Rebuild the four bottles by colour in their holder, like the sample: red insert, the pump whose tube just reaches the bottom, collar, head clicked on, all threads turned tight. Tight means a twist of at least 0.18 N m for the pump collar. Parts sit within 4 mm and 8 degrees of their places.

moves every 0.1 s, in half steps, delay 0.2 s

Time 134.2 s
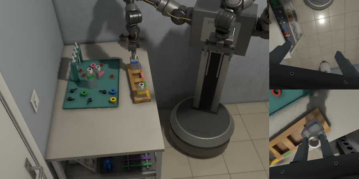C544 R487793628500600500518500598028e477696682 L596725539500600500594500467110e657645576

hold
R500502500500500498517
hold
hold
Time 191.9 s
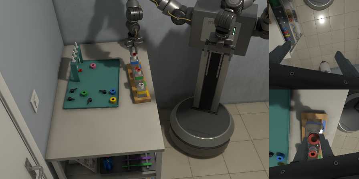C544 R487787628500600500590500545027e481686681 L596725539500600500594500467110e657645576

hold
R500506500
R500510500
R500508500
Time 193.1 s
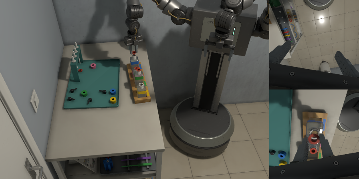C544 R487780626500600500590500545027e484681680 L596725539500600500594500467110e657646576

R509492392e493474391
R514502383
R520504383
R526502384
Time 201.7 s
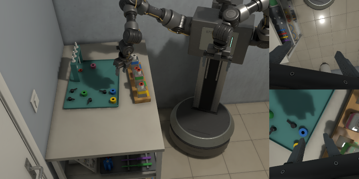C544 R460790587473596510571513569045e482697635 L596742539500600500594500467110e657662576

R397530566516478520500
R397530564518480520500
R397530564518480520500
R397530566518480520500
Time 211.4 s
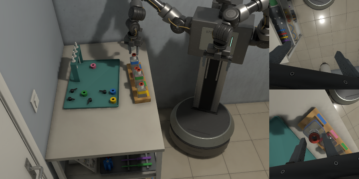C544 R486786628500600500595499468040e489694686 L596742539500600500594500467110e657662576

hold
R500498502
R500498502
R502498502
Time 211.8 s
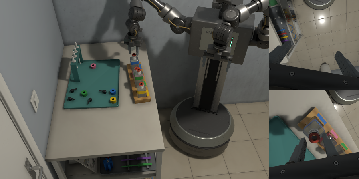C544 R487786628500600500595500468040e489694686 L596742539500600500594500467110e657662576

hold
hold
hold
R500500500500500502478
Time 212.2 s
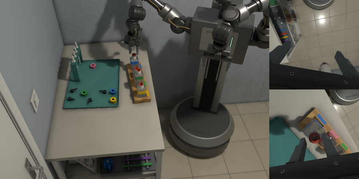C544 R487786628500600500595500468040e490694686 L596742539500600500594500467110e657662576

hold
R500500500500500500500
hold
hold
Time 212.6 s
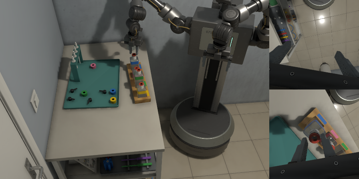C544 R487786628500600500595500468019e490694686 L596742539500600500594500467110e657662576

hold
R500502498
R500506498
R500514498
R502520498
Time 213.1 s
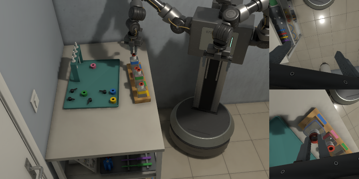C544 R486786628500600500595500468018e489695686 L596742539500600500594500467110e657662576

R502526500
R500534500
R500536500
R500532500
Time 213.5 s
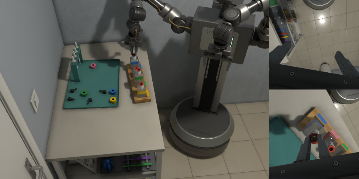C544 R487788628499600500595501468018e488696686 L597742539500600500594500467110e657662576

R500526500
R500518500
R498510500
R500506500
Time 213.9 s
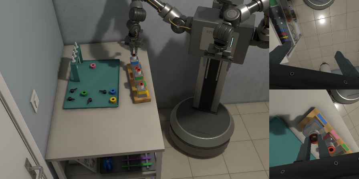C544 R487788628499600500595501468018e488696686 L596742539500600500594500467110e657662576

R500504500
hold
hold
R500498500 L498496500
R500486500e502480498 L498484500e500484500
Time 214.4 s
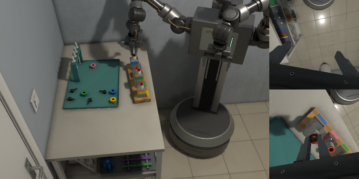C544 R487788628500600500595500468018e488696686 L596742539500600500594500467110e657662576

R500468500e500464498 L500468500e500466500
R502454500e502454500 L502454500e500456502
R502448500e504452502 L504448500e500456504
R500450500e504452500 L502450500e500456502
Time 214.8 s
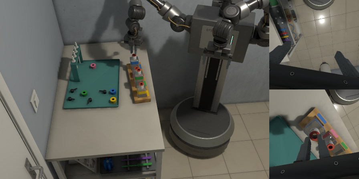C544 R486782628500600500595500468018e489689686 L596736539500600500594500467110e657656576

R500458500e500458500 L500458500e500458498
R500462500e498462500 L498462500e500460498
R500464498e496464500 L500464500e500460498
R500474498e492468497 L500474500e498464496
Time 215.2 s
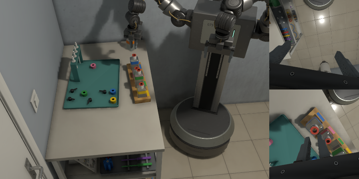C544 R486772628500600500595500468018e489679686 L596726539500600500594500467110e658647577

R502490500
hold
R500500500
hold
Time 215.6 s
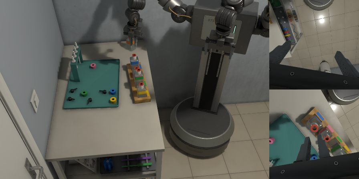C544 R487769628500600500595500468018e488675685 L596722539500600500594500467110e657643576

L502498500
B502500499
B511500494
B526500485
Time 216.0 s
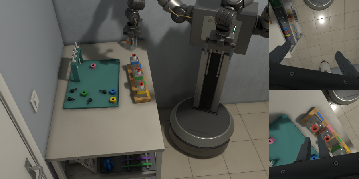C544 R487768628500600500595500468018e488675685 L596722539500600500594500467110e657643576

B541499475
B551498468
L491506489 B554498468
R496502500 B551499472
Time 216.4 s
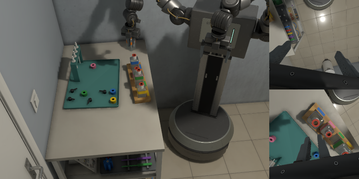C544 R480768622500600500593500462018e486675679 L583722526500600500592500461110e647643559

B542499477
B528499483
R507496507 L509494509 B513499492
hold
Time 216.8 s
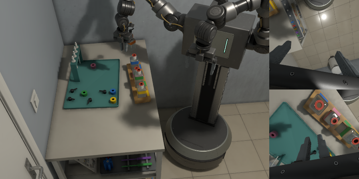C544 R471769615500600501590500456018e481675673 L566723511500600500589500454110e633643541

hold
hold
hold
hold
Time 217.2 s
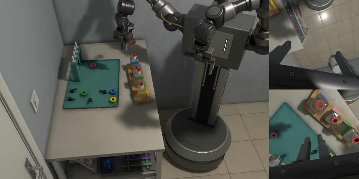C544 R472768616500600500590500455018e481675672 L567722512500600500589500454110e633643540

hold
hold
hold
R496474502500500500511
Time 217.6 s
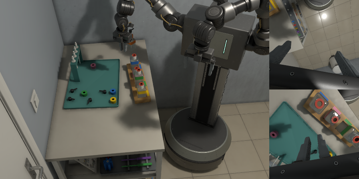C544 R471768615500600500590500456018e481675672 L567722511500600500589500454110e633643540

R482454500
R449462503500498500500
R417482506500496500500
R393496509500494500500
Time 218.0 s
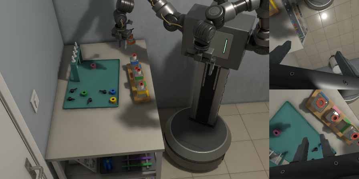C544 R468762615500600500590500456029e484672672 L567722512500600500589500454110e633643540

R376502510500494500500
R370502509502494500500
R372502509502494502500
R374502510500494502500
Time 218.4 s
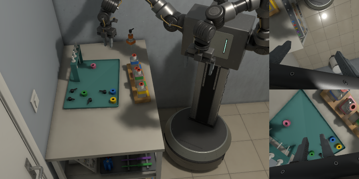C544 R440761617501600500592499460029e478674664 L567722512500600500589500454110e633643540

R374502510500494502500e464510416
R372502509500494502500
R372504509500494502500
R381504508500494502500
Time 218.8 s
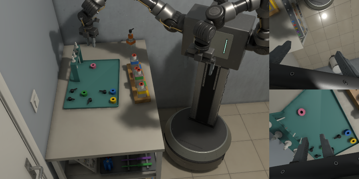C544 R413761619501600500593499464029e470676646 L567722512500600500589500454110e633643540

R391508507
R427522505502496502500
R463534504
R485524505
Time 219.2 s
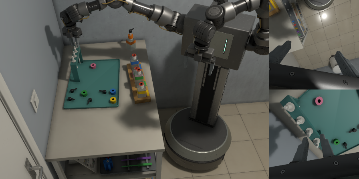C544 R391764620501600500595499468029e461691625 L567722511500600500589500454110e633643540

hold
hold
hold
hold
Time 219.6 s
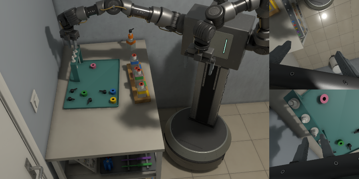C544 R389767621500600500595500468029e460694624 L567722512500600500589500454110e633643540

hold
R500502498
R500502496
hold
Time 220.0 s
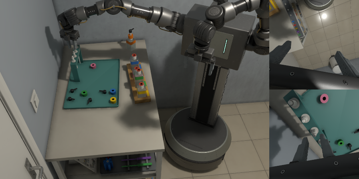C544 R389767621500600500595500468029e460694624 L567722512500600500589500454110e633643540

hold
hold
hold
R500516500
R498534500
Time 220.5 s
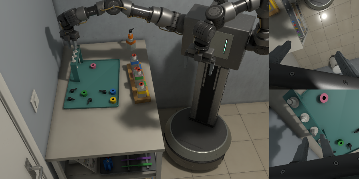C544 R389767620500600500595500468029e460694624 L567722512500600500589500454110e633643540

R498544500
R500544500
R500542500
R500534500
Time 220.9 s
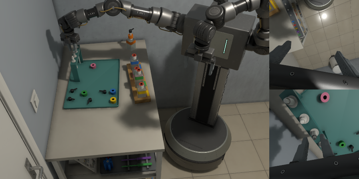C544 R389775620500600500595500468029e458698625 L567722512500600500589500454110e633643540

R502520500
hold
hold
hold
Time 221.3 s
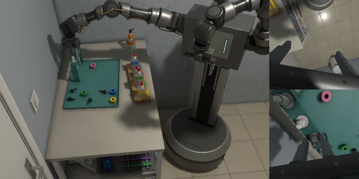C544 R389781620500600500595500468029e458701626 L567722512500600500589500454110e633643540

hold
hold
hold
R500498500
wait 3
R502498500498500500481
hold
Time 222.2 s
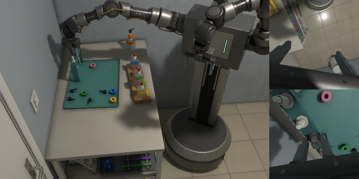C544 R389781620500600500595500468029e458701626 L567722512500600500589500454110e633643540

hold
R500500500
hold
R500500500502500500497
R500486500500500500497
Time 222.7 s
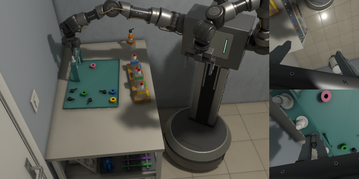C544 R389780621500600499595500468013e458700627 L567722512500600500589500454110e633643540

R500458500
R502426500
R502398500
R502382500
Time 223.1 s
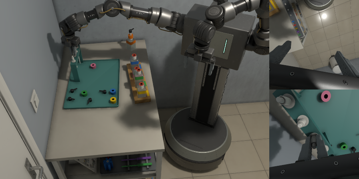C544 R389775621500600499595499468013e459696626 L567722512500600500589500454110e633643540

R504376498
R515386491502494500500
R532398483502488500500
R557422470500480500500
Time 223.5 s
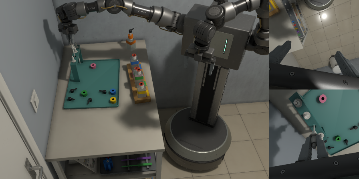C544 R389752621500600499595500468013e462690621 L567722512500600500589500454110e633643540

R585458456500472500500
R602488448500466500500
R606512446500464498500
R606524446500464498500
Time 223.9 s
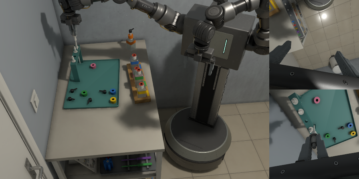C544 R404736613499600499599501485013e475667626 L567722512500600500589500454110e633643540

R602530446500464500500
R602528442500464500500e509496555
R606526442500464498500e502504542
R604526444500464498500e504502524
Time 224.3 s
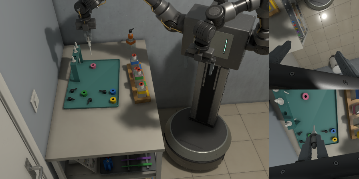C544 R427741601499600500599501513013e481661640 L567722512500600500589500454110e633643540

R604528442500464498500e492510515
R604528442500466498500e487514505
R604528442500464498500
R604528444498464498500
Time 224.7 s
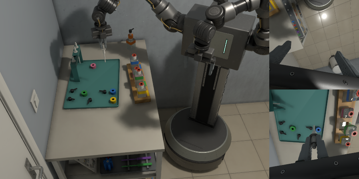C544 R450746589499600500592501539013e481662643 L567722512500600500589500454110e633643540

R604528442498464498500e487506469
R608528442500464498500e486508454
R606528442500464498500e486512442
R602528444500466496500e482516434
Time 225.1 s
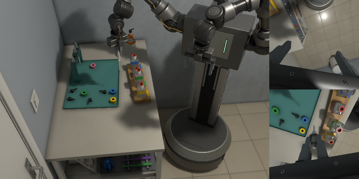C544 R472752577499600500578501563013e479662636 L567722512500600500589500454110e633643540

R596526447500468496500e487516428
R579528458498474498500e486522434
R551532471498484498500e485524450
R526526484e489518469
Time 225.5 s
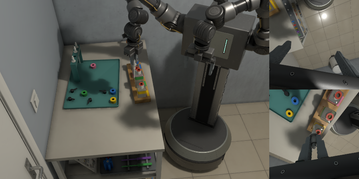C544 R491757567499600500562501579013e478664624 L567722512500600500589500454110e633643540

R509514495500498496500
R502504500
hold
hold
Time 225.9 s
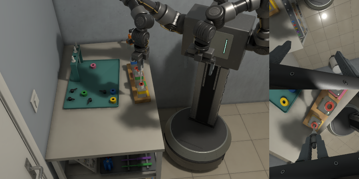C544 R498762563499600500555500583013e476668617 L567722512500600500589500454110e633643540

R502518498
R502540498498500498500
R500562498
R500574498
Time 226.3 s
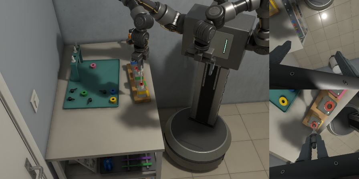C544 R499765563500600500555500583013e474670615 L567722512500600500589500454110e633643540

R500570500
R502556500
R502546500
R502544500
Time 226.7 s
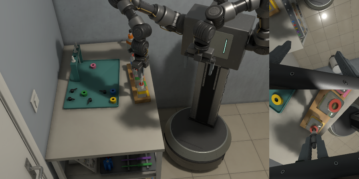C544 R498780563501600499555500583013e471678608 L567722512500600500589500454110e633643540

R500542502
R498536500
R500522500
Re496510498
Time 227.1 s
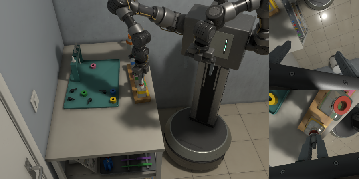C544 R498789563501600499555500583013e469683603 L567722512500600500589500454110e633643540

hold
R500504500500500500500
R500504500500500500527
hold
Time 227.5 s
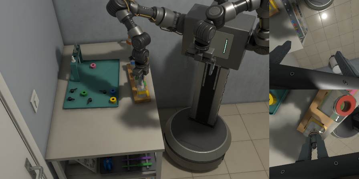C544 R499790563501600499555500583013e469684603 L567722512500600500589500454110e633643540

hold
hold
hold
hold
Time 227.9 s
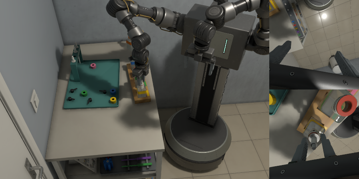C544 R498791563501600499555500583039e469684603 L567722512500600500589500454110e633643540

R500494500
R500468500
R500442500
R500430500
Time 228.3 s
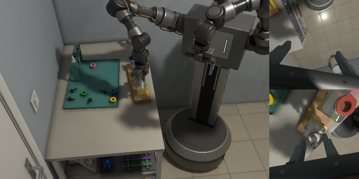C544 R498788563501600499555500583040e469682604 L567722512500600500589500454110e633643540

R500436502502500502500
R500462500
hold
hold
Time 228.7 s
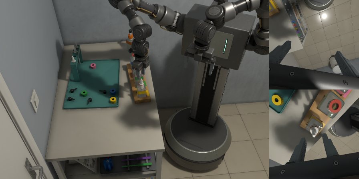C544 R499776563500600500555500583040e473674610 L567722512500600500589500454110e633643540

R500500500
B500500501
B500500507
B500500518
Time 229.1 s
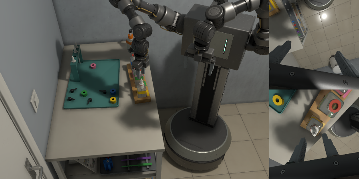C544 R498776563500600500555500583040e473674610 L567722512500600500589500454110e633643540

R500500498 B501500531
B501500543
R502500496 L504502496 B500500555
R504500496 B500500563
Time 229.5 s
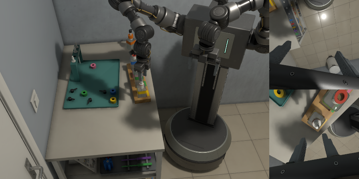C544 R503776553500600500548500588040e474674598 L576722508500600500592500462110e640643542

L506498501 B500500569
B501500573
B501500576
B501500574
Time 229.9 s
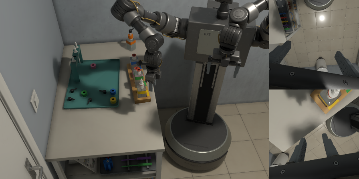C544 R519776532500600500529500596040e481674569 L600722503500600500598500482110e655643549

B501500573
B501500568
B501500560
B501500553
